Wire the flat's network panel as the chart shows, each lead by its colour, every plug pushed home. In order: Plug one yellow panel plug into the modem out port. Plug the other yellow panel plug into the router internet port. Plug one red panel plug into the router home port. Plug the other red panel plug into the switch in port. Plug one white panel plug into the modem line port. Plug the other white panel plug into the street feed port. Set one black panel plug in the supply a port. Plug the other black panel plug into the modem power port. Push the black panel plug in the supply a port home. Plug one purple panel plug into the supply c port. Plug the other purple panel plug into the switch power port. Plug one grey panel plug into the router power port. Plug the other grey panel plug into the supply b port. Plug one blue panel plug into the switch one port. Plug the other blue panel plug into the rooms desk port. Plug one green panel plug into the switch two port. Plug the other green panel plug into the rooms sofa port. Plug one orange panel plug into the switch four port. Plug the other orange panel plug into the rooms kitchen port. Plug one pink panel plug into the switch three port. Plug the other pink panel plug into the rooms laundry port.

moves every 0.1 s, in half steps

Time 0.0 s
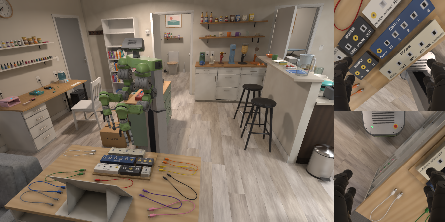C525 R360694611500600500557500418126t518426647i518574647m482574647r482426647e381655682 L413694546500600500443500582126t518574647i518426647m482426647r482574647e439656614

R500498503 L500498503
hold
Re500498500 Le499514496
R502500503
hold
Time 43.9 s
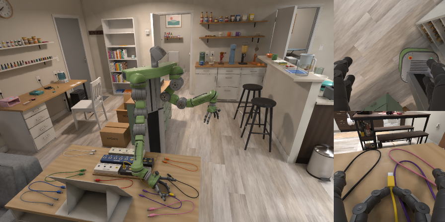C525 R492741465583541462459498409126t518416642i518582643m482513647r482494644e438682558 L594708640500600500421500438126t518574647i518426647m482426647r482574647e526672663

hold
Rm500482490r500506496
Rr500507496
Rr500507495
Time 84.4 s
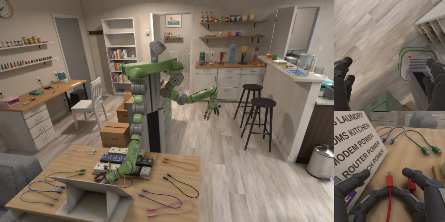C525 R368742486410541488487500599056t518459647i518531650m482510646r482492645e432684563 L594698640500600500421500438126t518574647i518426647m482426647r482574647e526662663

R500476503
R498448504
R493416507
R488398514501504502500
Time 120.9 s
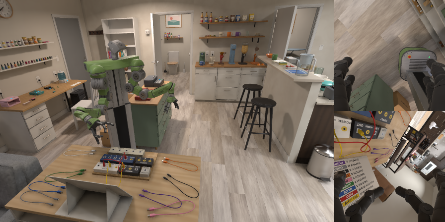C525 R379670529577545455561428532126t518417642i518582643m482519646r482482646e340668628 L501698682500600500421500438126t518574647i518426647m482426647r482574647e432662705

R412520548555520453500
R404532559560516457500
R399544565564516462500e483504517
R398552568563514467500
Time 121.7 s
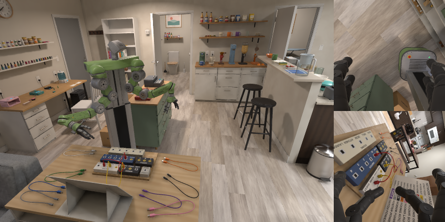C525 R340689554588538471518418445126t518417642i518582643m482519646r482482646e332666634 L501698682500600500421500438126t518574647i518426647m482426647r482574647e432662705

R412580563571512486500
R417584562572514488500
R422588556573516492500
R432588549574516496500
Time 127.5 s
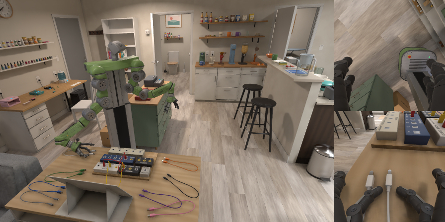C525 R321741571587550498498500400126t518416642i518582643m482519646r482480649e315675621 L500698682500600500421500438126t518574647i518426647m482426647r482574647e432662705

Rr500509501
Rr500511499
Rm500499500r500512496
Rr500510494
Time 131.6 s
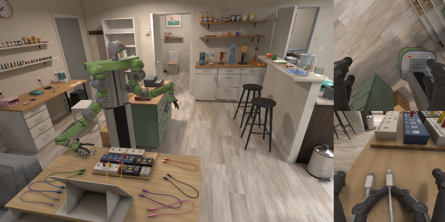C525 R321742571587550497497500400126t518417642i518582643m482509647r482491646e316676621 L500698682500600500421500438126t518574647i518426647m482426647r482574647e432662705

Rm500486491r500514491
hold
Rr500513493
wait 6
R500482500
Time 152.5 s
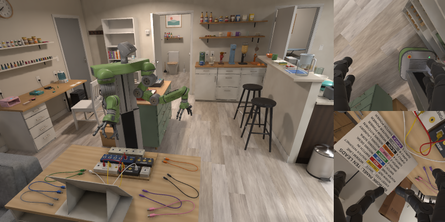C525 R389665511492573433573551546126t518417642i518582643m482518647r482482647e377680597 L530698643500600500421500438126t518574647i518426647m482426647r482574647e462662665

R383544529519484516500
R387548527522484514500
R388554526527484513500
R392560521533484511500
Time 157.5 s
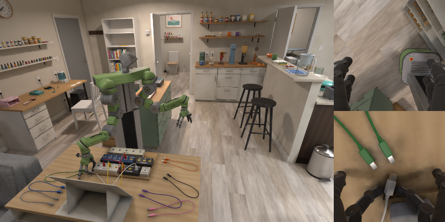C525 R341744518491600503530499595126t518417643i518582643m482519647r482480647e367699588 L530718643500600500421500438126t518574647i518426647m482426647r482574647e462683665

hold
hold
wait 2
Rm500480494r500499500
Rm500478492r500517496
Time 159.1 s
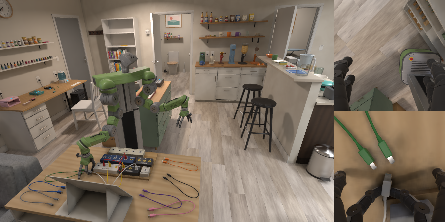C525 R341744518491600503531500595126t518417642i518582643m482506642r482482647e367700588 L530718643500600500421500438126t518574647i518426647m482426647r482574647e462683665

R498458501
R498432501
R498418501
R500416503
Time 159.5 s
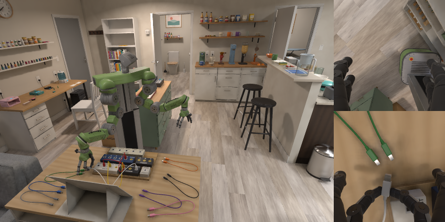C525 R341732518491600503531500595126t518417642i518582643m482506642r482481647e366693587 L530718643500600500421500438126t518574647i518426647m482426647r482574647e462683665

R500426503
R500442503
R498458501
R498476501e500476500
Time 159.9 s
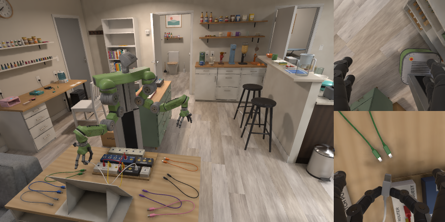C525 R341720518491600503531500595126t518417642i518582643m482506642r482481647e366684586 L530718643500600500421500438126t518574647i518426647m482426647r482574647e462683665

Re501488502
hold
hold
hold
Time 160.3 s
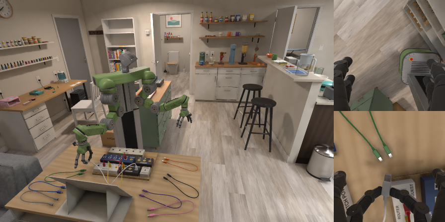C525 R341719518491600503531500595126t518417642i518582643m482506642r482481647e366683586 L530718643500600500421500438126t518574647i518426647m482426647r482574647e462683665

R498492501 L498492501
R498480501e501478502 L498480501e500478500
R500464503e501464502 L500464503e500464500
R500452503e501454502 L500452503e500452500
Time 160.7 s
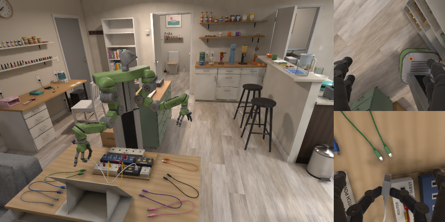C525 R341714518491600503531500595126t518417642i518582643m482506642r482481647e366678586 L530713643500600500421500438126t518574647i518426647m482426647r482574647e462679665

R500444503e500448500 L500444503e502450499
R500440500e500444500 L498442501e502450499
R500444500e500446500 L501446502e500452500
R498448501e500450500 L500450503e500454500
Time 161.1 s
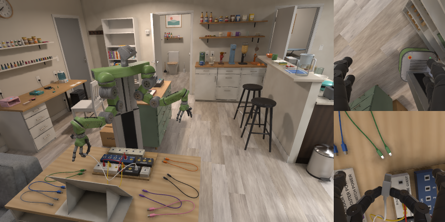C525 R341702518491600503531500595126t518417642i518582643m482506642r482481647e366667586 L531702643500600500421500438126t518574647i518426647m482426647r482574647e462668665

R500454503e501454502 L500452503e500454500
R500452503e501454502 L498452501e500454500
R500452503e501454502 L500452503e500454500
R498450501e500452500 L500450503e500454500
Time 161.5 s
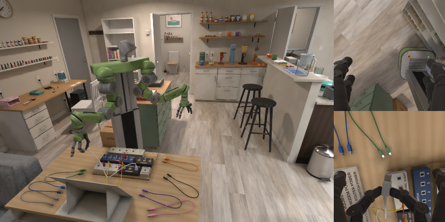C525 R341692518491600503531500595126t518417642i518582643m482506642r482481647e366657586 L530692643500600500421500438126t518574647i518426647m482426647r482574647e463658665

R500452503e501452502 L500452503e500454500
R500454503e501454502 L498454501e500454500
R500460503e501460502 L498460501e500456500
R498470501e501470502 L500472503e498468501
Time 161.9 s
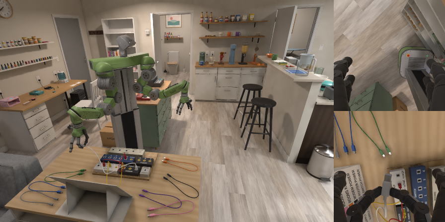C525 R341684518491600503531500595126t518417642i518582643m482506642r482481647e366648586 L530683643500600500421500438126t518574647i518426647m482426647r482574647e462649665

Re501484502 L500486503e500484500
hold
hold
hold
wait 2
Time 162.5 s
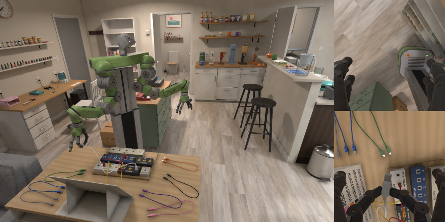C525 R341683518491600503531500595126t518417642i518582643m482506642r482481647e366646586 L530682642500600500421500438126t518574647i518426647m482426647r482574647e462647665

B501502500
B506512500
B514526500
B521539500
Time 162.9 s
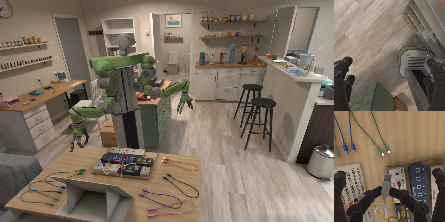C525 R344684518492600503531499595126t518417642i518582643m482506642r482481647e371646587 L533681643501600500421501439126t518574647i518426647m482426647r482574647e468647666

B525545500
L517508503 B524545500
B521538500
B513525500
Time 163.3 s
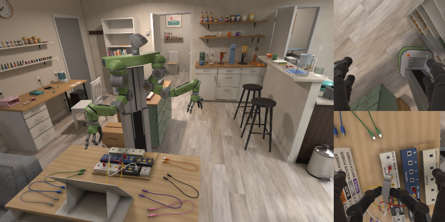C525 R369682523490599503530500595126t518417642i518582643m482506642r482481647e391646590 L558683647499600500421499438126t518574647i518426647m482426647r482574647e487647669

hold
hold
hold
hold
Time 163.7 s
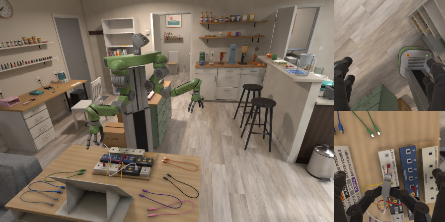C525 R367683523492600503531499595126t518417642i518582643m482506642r482481647e393646590 L557681647500600500421500439126t518574647i518426647m482426647r482574647e489647670

hold
hold
hold
hold
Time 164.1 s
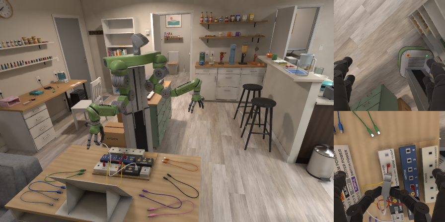C525 R370683523491600503530500595126t518417642i518582643m482506642r482481647e394646591 L559682647500600500421500438126t518574647i518426647m482426647r482574647e490647670

hold
R491500501
R496500501
hold
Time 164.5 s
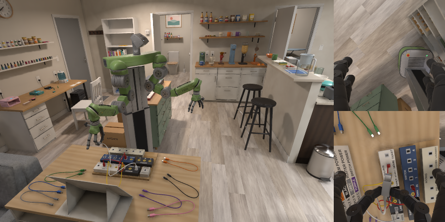C525 R368683523491600503531500595126t518417642i518582643m482506642r482481647e394646591 L558682647500600500421500438126t518574647i518426647m482426647r482574647e490647670

hold
R510484497
R519472492497504502500
R531470485489518505500e510498500
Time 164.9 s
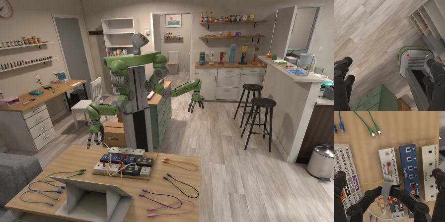C525 R371680521491600503531501595126t518417642i518582643m482506642r482481647e394644590 L558682647500600500421500438126t518574647i518426647m482426647r482574647e490647670

R546480485481534508500e517518510
R570488477471548508500e526528519
R595496471464556508500
R613504468465558506500
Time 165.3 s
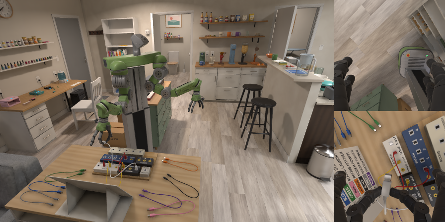C525 R384678516483598488558520579126t518417642i518582643m482506642r482481647e399649593 L558682647500600500421500438126t518574647i518426647m482426647r482574647e490647670

R619510471466556500500
R621516473469552495500
R620522475471548491500
R621524480475546489500
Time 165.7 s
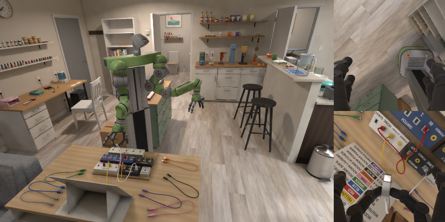C525 R409681510477594474583533546126t518417642i518582643m482506642r482481647e405652594 L558682647500600500421500438126t518574647i518426647m482426647r482574647e490647670

R622526484478544486500
R622528489481544484500
R623528493484542482500
R624528498486542480500
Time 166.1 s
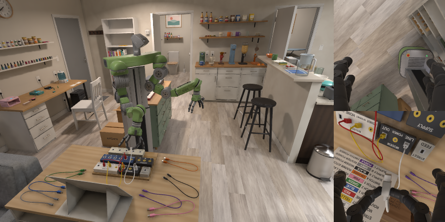C525 R434686507476592469595529513126t518417642i518582643m482506642r482481647e413651591 L558682647500600500421500438126t518574647i518426647m482426647r482574647e490647670

R622530501488542479500
R622530506491544477500
R622530509493546476500
R620528513494546475500
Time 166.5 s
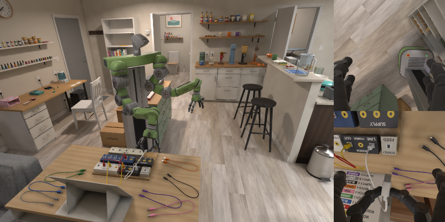C525 R460693508480593469597515481126t518417642i518582643m482506642r482481647e424648585 L558682647500600500421500438126t518574647i518426647m482426647r482574647e490647670

R619530515499548474500
R619530518502550472500
R617528522503554470500
R615528526508558470500
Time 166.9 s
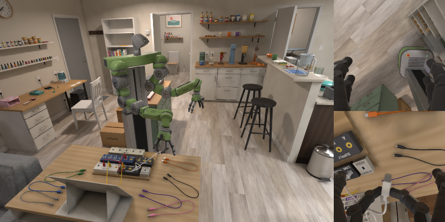C525 R485699512486596475585498447126t518417642i518582643m482506642r482481647e437643580 L558682647500600500421500438126t518574647i518426647m482426647r482574647e490647670

R612528526511562467500
R602526525515564470500
R586524524518564470500e546482472
R568518520519562474500e533494474
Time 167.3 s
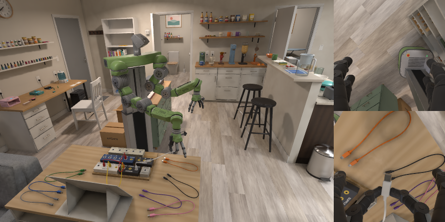C525 R507705518497599488552491415126t518417642i518582643m482506642r482481647e449637574 L558682647500600500421500438126t518574647i518426647m482426647r482574647e490647670

R547514513518556477500
R529508506517546483500e512494479
R517506503515536487500e504502482
R511504502510526490500
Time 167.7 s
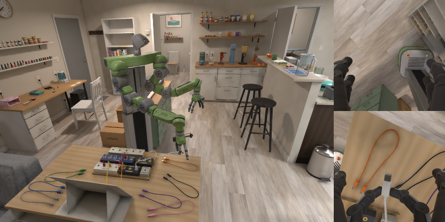C525 R516708520507600499520497402126t518417642i518582643m482506642r482481647e452636570 L558682647500600500421500438126t518574647i518426647m482426647r482574647e490647670

R507506503507518493500
hold
hold
hold
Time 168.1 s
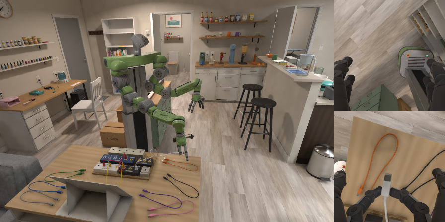C525 R517709520510600501512500401126t518417642i518582643m482506642r482481647e452636569 L558682647500600500421500438126t518574647i518426647m482426647r482574647e490647670

R497498502
hold
R497498502
R497498502500502500500
hold
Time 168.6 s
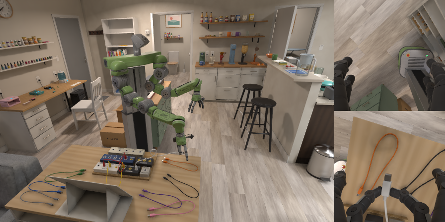C525 R517709521510600501511500401126t518417642i518582643m482506642r482481647e452636569 L558682647500600500421500438126t518574647i518426647m482426647r482574647e490647670

hold
hold
hold
R497500502 L497502500
R497508502 L497510500
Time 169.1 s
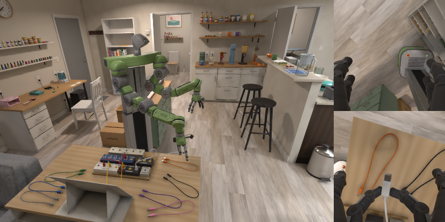C525 R517709521510600501511500401126t518417642i518582643m482506642r482481647e452637569 L558683647500600500421500438126t518574647i518426647m482426647r482574647e490647670

R497522502e503520498 L498522501e502520499
R497536500e502536496 L497536502e500532500
R497548500e502546496 L496548501e500546500
R497550500e503546498 L497550500e502552499
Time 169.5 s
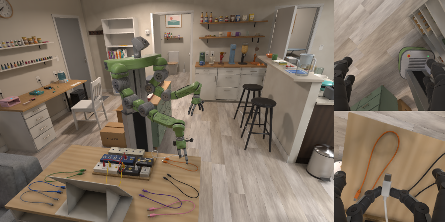C525 R517718520510600501511500401126t518417642i518582643m482506642r482481647e452643569 L558691647500600500421500438126t518574647i518426647m482426647r482574647e490654670

R497548502e502548499 L498550501e503552498
R497546502e502548499 L498546501e502548499
R497544502e502546499 L497544502e502546499
R497542502e503544498 L496542501e502544499
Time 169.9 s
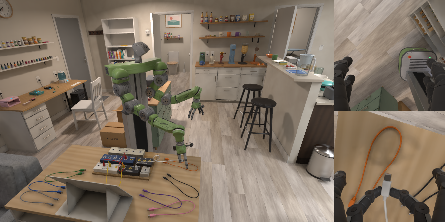C525 R517728521510600501511500401126t518417642i518582643m482506642r482481647e452653569 L558701647500600500421500438126t518574647i518426647m482426647r482574647e490664670

R498544501e503542498 L498544501e502546499
R498546501e503544498 L498546501e502546499
R498544501e502546499 L498544501e502546499
R497542500e502546499 L497542500e502546499
